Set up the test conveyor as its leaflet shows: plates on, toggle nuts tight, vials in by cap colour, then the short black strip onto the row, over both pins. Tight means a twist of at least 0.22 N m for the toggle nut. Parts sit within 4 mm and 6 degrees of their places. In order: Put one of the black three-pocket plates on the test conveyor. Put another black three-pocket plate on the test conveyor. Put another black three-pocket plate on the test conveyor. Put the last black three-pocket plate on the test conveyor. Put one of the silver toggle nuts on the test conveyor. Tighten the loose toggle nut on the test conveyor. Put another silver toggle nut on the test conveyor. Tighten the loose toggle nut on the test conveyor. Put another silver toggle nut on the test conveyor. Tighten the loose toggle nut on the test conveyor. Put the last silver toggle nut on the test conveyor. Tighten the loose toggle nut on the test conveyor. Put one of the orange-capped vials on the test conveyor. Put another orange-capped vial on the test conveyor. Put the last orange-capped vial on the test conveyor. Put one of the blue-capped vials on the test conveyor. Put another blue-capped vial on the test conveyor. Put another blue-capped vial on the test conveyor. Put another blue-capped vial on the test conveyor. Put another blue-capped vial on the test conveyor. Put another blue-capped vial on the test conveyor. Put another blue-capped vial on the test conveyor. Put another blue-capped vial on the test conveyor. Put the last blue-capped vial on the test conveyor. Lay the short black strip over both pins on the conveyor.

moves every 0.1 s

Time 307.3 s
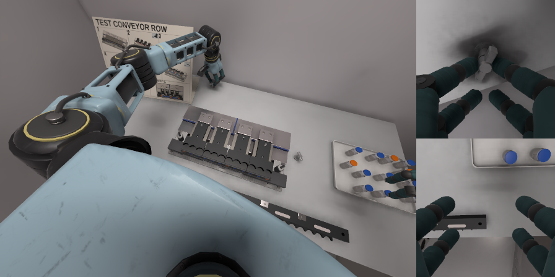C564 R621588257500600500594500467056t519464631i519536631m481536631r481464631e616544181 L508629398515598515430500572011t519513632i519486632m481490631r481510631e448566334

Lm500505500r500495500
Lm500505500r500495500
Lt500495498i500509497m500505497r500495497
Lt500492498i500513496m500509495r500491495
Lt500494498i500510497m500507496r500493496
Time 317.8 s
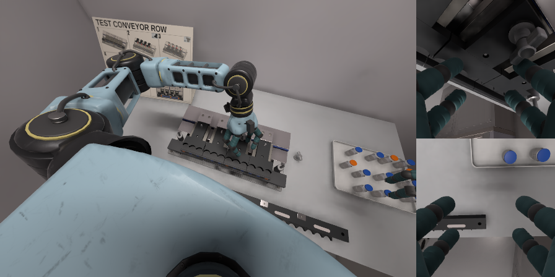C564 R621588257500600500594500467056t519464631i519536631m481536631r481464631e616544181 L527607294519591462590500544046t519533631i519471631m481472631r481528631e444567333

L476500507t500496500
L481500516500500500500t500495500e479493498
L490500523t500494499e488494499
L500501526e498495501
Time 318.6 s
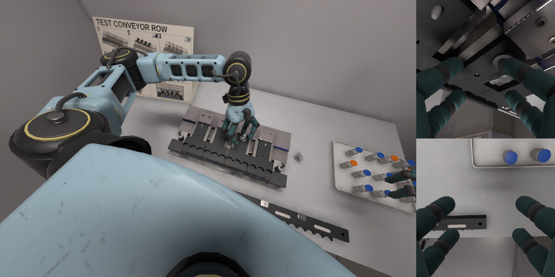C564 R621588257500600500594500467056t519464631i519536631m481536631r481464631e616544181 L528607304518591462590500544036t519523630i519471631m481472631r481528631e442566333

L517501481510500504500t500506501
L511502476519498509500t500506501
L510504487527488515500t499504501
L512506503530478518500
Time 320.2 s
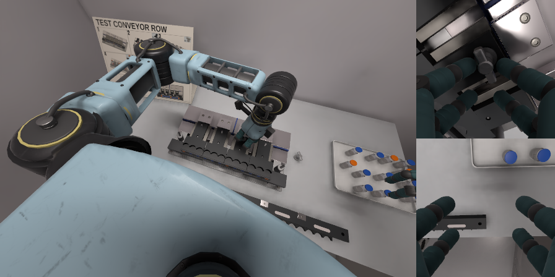C564 R621588257500600500594500467056t519464631i519536631m481536631r481464631e616544181 L535610302500600500578500563016t518517630i519485630m481486630r481515630e465560334

Lt500498499i500503499m500503499r500497499
L498500500500504500500t500495499i500508497m500507497r500493498
L495500498500525500500t500491497i500516493m500512495r500488495
L492499497500549500500t500488495i500521490m500517492r500484492
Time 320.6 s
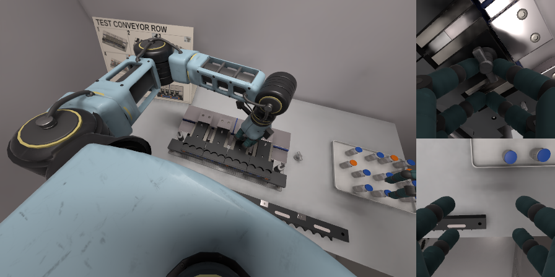C564 R621588257500600500594500466056t519464631i519536631m481536631r481464631e616544181 L534610302500600500587500550009t519513629i519488629m481495627r481506627e465560334

L489499497500566500500m500513493
L488499499500572500500t500489496i500520491m500512494r500487494
L488499502500574500500t500488495i500522489m500514492r500485492
L488499504500572500500
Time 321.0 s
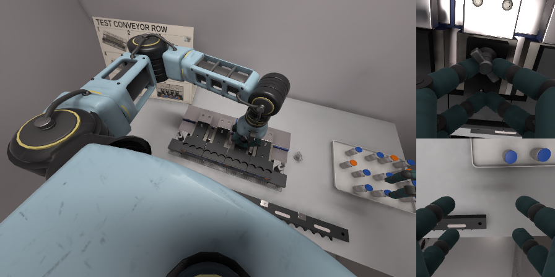C564 R621588257500600500594500466056t519464631i519536631m481536631r481464631e616544181 L530610302500600500595500468008t519512629i519488629m481495627r481506627e462558335

L491499504500560500500
L493499504500545500500
L495499504500535500500
L496499504500531500500
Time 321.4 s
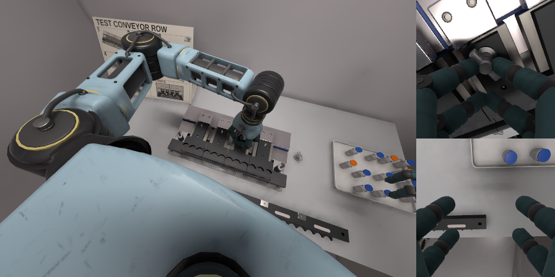C564 R621588257500600500594500467056t519464631i519536631m481536631r481464631e616544181 L528610303500600500564500423008t520512629i519488629m481495627r481506627e459556335

L497499504500530500500
L497500504500528500500
L498500503500523500500
L499499502500517500500
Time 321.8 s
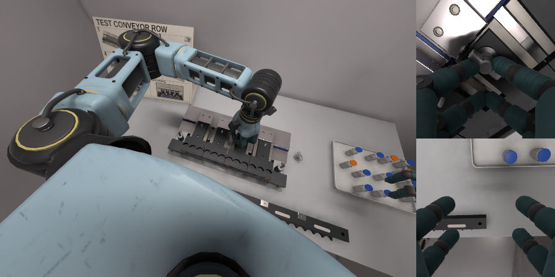C564 R621588257500600500594500466056t519464631i519536631m481536631r481464631e616544181 L527610304500600500538500407008t520513629i519488629m481495627r481506627e458556336

L499499502500513500500
L499500500500500500500
Li501522489
Lt498487494i501522489
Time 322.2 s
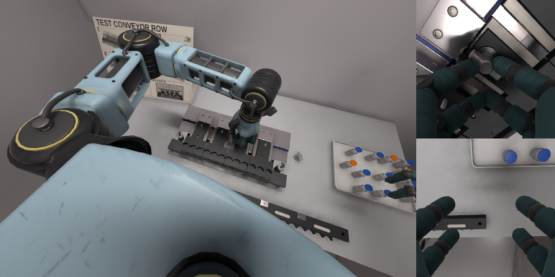C564 R621588257500600500594500467056t519464631i519536631m481536631r481464631e616544181 L527610304500600500536500407008t520513629i519488629m481495627r481506627e458556336

Li502522489
Li502522489
Lt499488495i502520490m500513493r500487493
Lt499495498i501509496m500506497r500494497
Lt500501500i500499500m500499500r500501500
Lt500502500i500498500m500498500r500502500
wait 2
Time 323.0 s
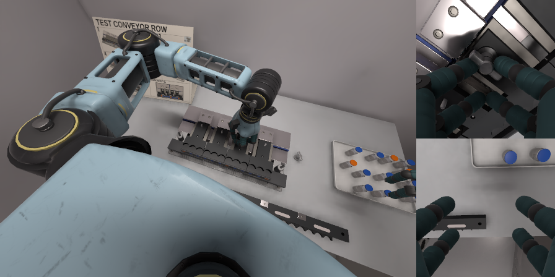C564 R621588257500600500594500467056t519464631i519536631m481536631r481464631e616544181 L527610304500600500536500407014t521515629i519485630m481493627r481508628e458556336

L499499499
L499491499
L499478499
L492464505
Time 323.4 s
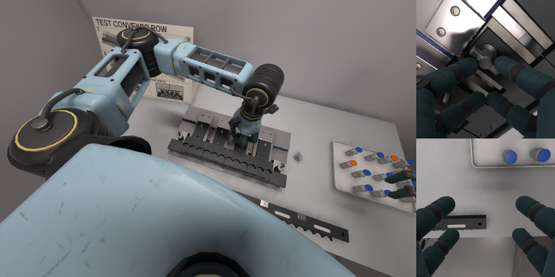C564 R621588257500600500594500467056t519464631i519536631m481536631r481464631e616544181 L527605304500600500536500407014t521515629i519485630m481493627r481508627e458554336

L482455512t499499500m500497501r500502501
L468456523t499501501i500498501m500493502r500506502
L457462531t499502501i500497501m500492503r500507503
L451469536t499502501m500493502r500507502
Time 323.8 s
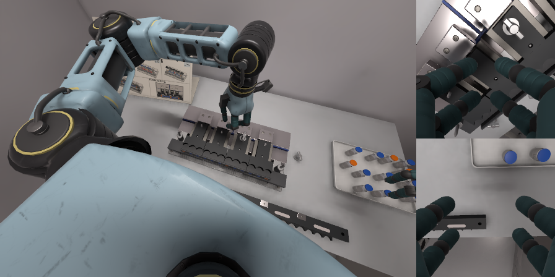C564 R621588257500600500594500467056t519464631i519536631m481536631r481464631e616544181 L517591312501600500536500407016t520516630i519484630m481486629r481514630e447548336

L450472537t499502501m500495502r500505502
L457477532
L466483524m500498501
L479490514
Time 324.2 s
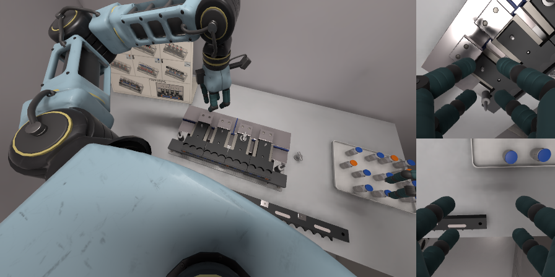C564 R621588257500600500594500466056t519464631i519536631m481536631r481464631e616544181 L503584323501600500536500407019t519518631i519483631m481483631r481517631e430546333

L489495507r500501500
Li500499500
hold
hold
B499499502
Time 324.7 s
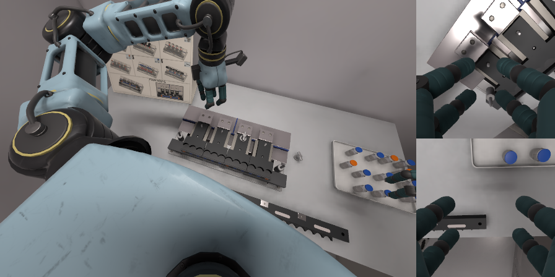C564 R621588257500600500594500467056t519464631i519536631m481536631r481464631e616544181 L501583324500600500536500407019t519518631i519482631m481483631r481518631e427546332

B494493511
B486483526
B478473542
B472465554
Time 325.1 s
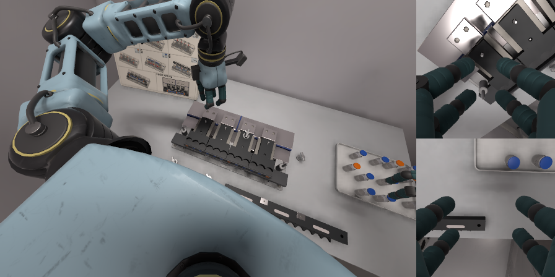C564 R621588256500600500594500467056t519464631i519536631m481536631r481464631e616544179 L501583323500600500536500407019t519518631i519482631m481483631r481518631e428545330

B468459563
B466455568
B465454569
B467457565
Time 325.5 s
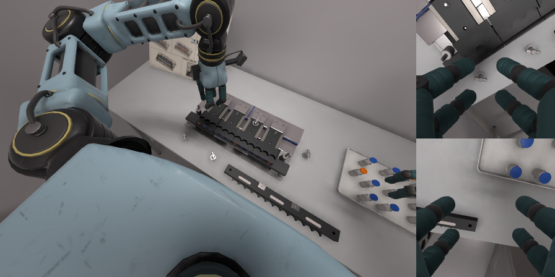C564 R621588257500600500594500466056t519464631i519536631m481536631r481464631e616544181 L502583324500600500536500407019t519518631i519482631m481483631r481518631e428546332

B472463557
B477471546
B484481531
B493491515
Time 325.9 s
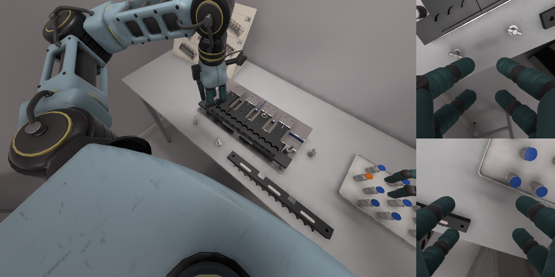C564 R621588257500600500594500466056t519464631i519536631m481536631r481464631e616544183 L501583324500600500536501407019t519518631i519482631m481483631r481518631e427546333

hold
hold
hold
hold
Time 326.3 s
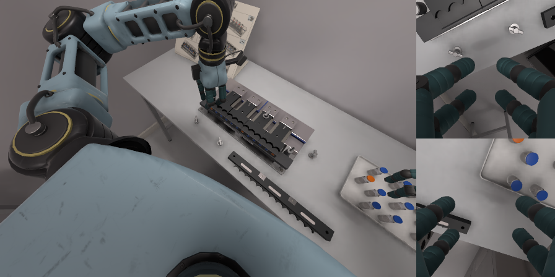C564 R621588257500600500594500467056t519464631i519536631m481536631r481464631e616544181 L502583324500600500536500407019t519518631i519482631m481483631r481518631e428545331

hold
hold
hold
hold
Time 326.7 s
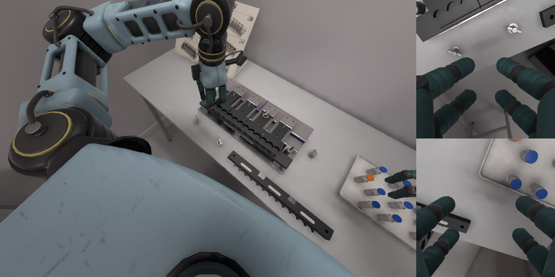C564 R621588257500600500594500466056t519464631i519536631m481536631r481464631e616544181 L501583324500600500536500407019t519518631i519482631m481483631r481518631e427546332

hold
L499499499
hold
hold
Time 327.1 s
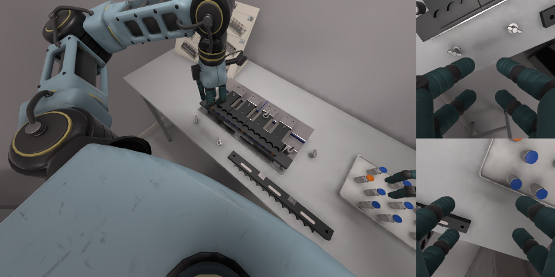C564 R621588257500600500594500467056t519464631i519536631m481536631r481464631e616544181 L501583324500600500536500407019t519518631i519482631m481483631r481518631e427545332

L503514495500503500500t500510500i500490500m500490500r500510500
L506530489500506500500t500514500i500486500m500486500r500514500
L511550482500510500500
L515562477500512499500
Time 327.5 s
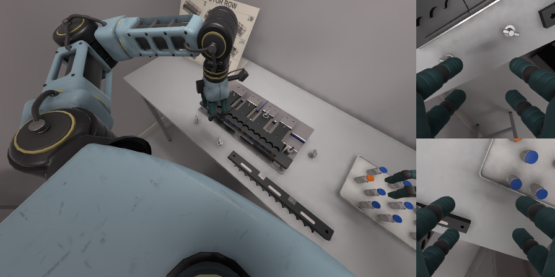C564 R621588257500600500594500466056t519464631i519536631m481536631r481464631e616544181 L504594320499600500529500404045t519531631i519470631m481470631r481530631e429549333

L517569474500514499500
L517569473500514499500
L513558477500512499500
L509543483500509499500
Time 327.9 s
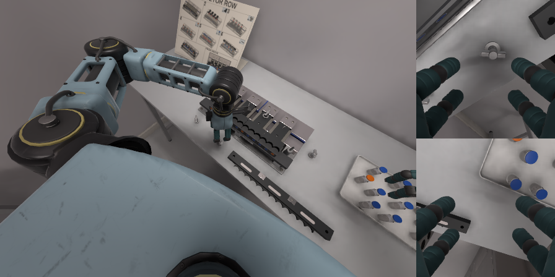C564 R621588257500600500594500467056t519464631i519536631m481536631r481464631e616544181 L510617312499600500514500401047t519532631i519468631m481469631r481532631e436559334

L505525490
hold
L500503498
hold
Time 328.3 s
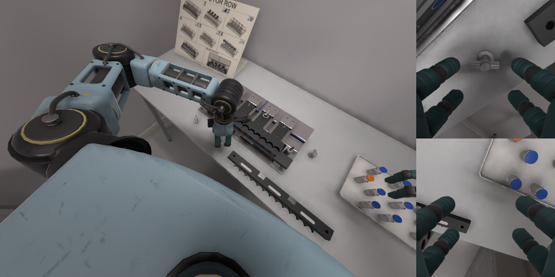C564 R621588257500600500594500467056t519464631i519536631m481536631r481464631e616544181 L511621310500600500511500401047t519532631i519468631m481469631r481532631e438562333

hold
L494506499500501499500
L489513499500502499500
L487517499500503500500
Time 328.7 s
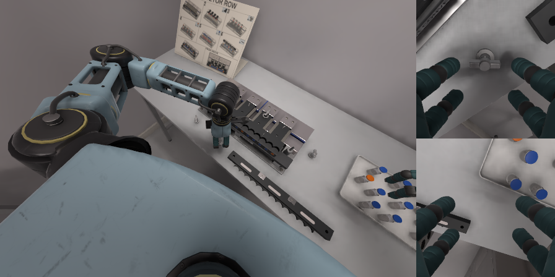C564 R621588257500600500594500467056t519464631i519536631m481536631r481464631e616544181 L509624310500600500510500400047t519532631i519468631m481469631r481532631e437563333

L489516500
L494515500
L497513500
L499509499
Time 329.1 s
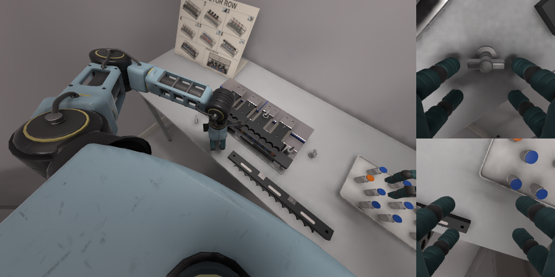C564 R621588257500600500594500466056t519464631i519536631m481536631r481464631e616544181 L507629310500600500508500400047t519532631i519468631m481469631r481532631e435565332

L499504499
hold
hold
Lt500488500i500512500m500511500r500488500
Lt500497499i500505499m500505499r500495499
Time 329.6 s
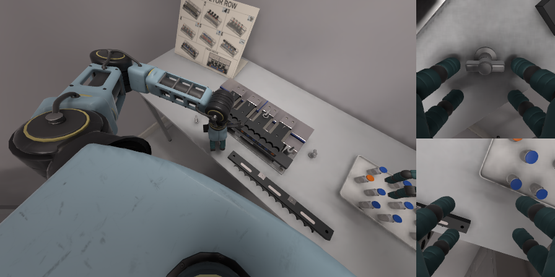C564 R621588257500600500594500467056t519464631i519536631m481536631r481464631e616544181 L507630310500600500508500400042t519529631i519470631m481471631r481530631e435565332

Lt500497500i500503500m500504500r500497500
Lt500495500m500505500r500495500
Lt500496500m500504500r500496500
Lt500495500m500504500r500495500
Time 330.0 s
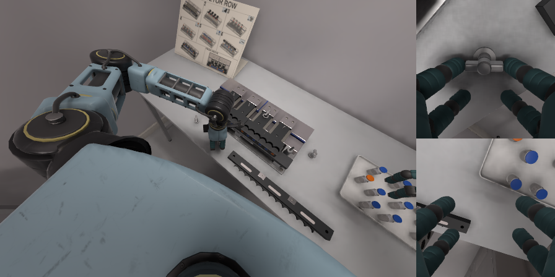C564 R621588257500600500594500467056t519464631i519536631m481536631r481464631e616544181 L507630310500600500508500400034t519523631i519473631m481477631r481523631e435565332

Lt500498499i500506499m500504499r500496499
Lt500493498i500514497m500511497r500489497
Lt500489496i500521494m500517494r500483494
Lt500488496m500515494
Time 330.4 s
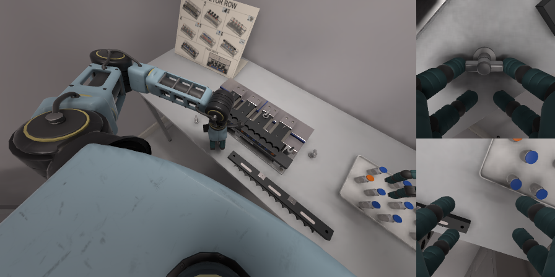C564 R621588257500600500594500466056t519464631i519536631m481536631r481464631e616544181 L507630310500600500508500400031t519522631i519475631m481487628r481513628e435565332

Lt500486496i500521493m500511496r500489496
Lm500505498r500495498
Lm500503499
Lt500488496i500519494m500502499r500498499
Lt500489497i500518495m500501500r500499500
Lt500490498i500516496m500499501r500501501
L500492501500497500500t500491498i500515496r500502501e500494502
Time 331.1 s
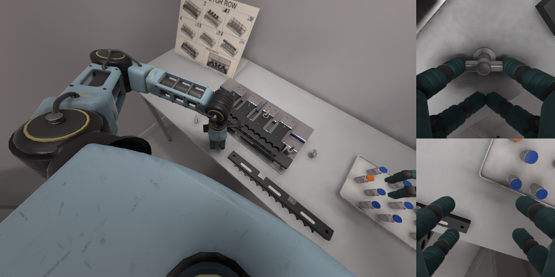C564 R621588257500600500594500467056t519464631i519536631m481536631r481464631e616544181 L507630310500600500508500400031t519522631i519475631m481493627r481507627e435565332

L501479503500491500500m500498501e500490503
L503465508500478500500t500492498i500513497m500497501r500503501e501485504
L506457514500460500500t500493498i500511497m500496501r500504501
L509454519500445500500t500494498i500510497m500496501r500504501
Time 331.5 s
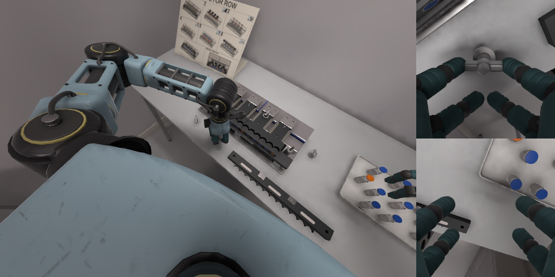C564 R621588257500600500594500467056t519464631i519536631m481536631r481464631e616544181 L509620313500600500531500405031t519522631i519475631m481490628r481510628e435561333

L510456522500437500500r500503501
L510464523500434500500t500492498i500514497m500501500r500499500
L510475523500434500500t500489497i500518495m500505498r500494498
L511486523500434500500t500488496i500520494m500508497r500492497
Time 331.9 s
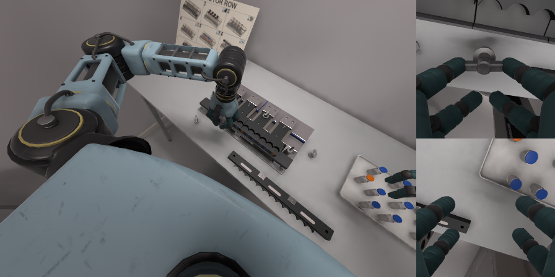C564 R621588257500600500594500467056t519464631i519536631m481536631r481464631e616544181 L512607321500600499589500454031t519522631i519475631m481490628r481511628e437557334

L511493523500434500500i500519494m500505498r500495498
L510496523500434500500t500490497i500517495m500501500r500499500
L510497523501434500500t500491498i500515496m500498501r500502501e510498502
L510497523501434500500t500492498i500514496m500497501r500503501
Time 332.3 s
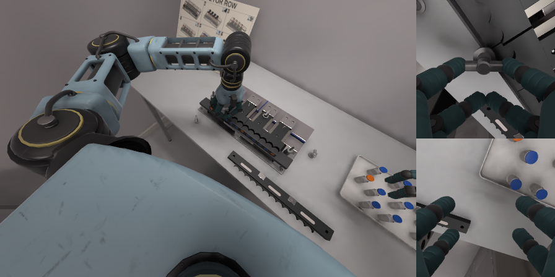C564 R621588257500600500594500467056t519464631i519536631m481536631r481464631e616544181 L516605329500600499595500531031t519522631i519475631m481493627r481508627e440557335

L511497523501434500500t500493498i500512497m500496501r500504501
L511497523500434499500i500511497m500496501r500504501
L511498523500434499500
L511498525501434499500t500491498i500515496m500501500r500499500
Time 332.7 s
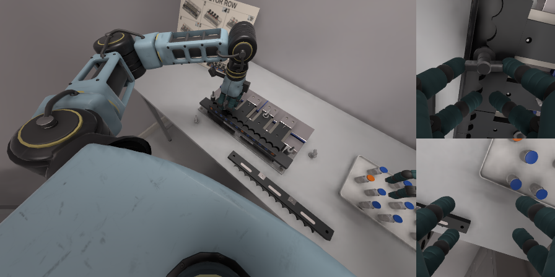C564 R621588257500600500594500467056t519464631i519536631m481536631r481464631e616544181 L520604337501600499544500590031t519522631i519475631m481489628r481512628e444557335

L513497528501434500500t500490497i500518495m500505498r500495498
L517495537501440500500t500489497i500518494m500506498r500494498
L523494549500452500500i500517495m500504499r500496499
L524497550501468499500t500490497i500516495m500500501r500501500
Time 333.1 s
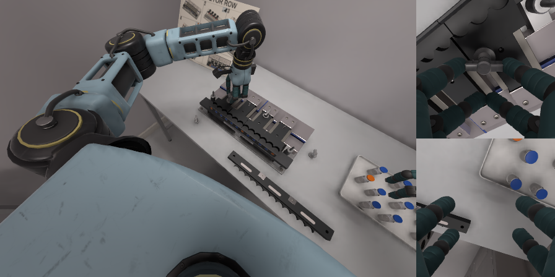C564 R621588257500600500594500467056t519464631i519536631m481536631r481464631e616544181 L527603350501600500473501596031t519522631i519475631m481493627r481507627e452557336

L519503541501484499500t500492498i500514496m500497501r500503501
L511505525t500493498i500512497m500496501r500504501
L504504512t500494498i500511497m500496501r500504501
Lm500497501r500503501
